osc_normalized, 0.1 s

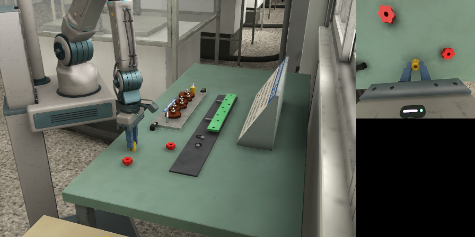R 182 -290 29, 0 0 -100, -66 -75 0, 21. Base. Camera -75 -1343 632, 34 84 -43, 93 -37 0

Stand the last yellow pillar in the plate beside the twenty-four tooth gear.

[0.003, -0.001, 0.028, 0.000, 0.000, 0.000, 1.00, 0.000, 0.000, 0.000]
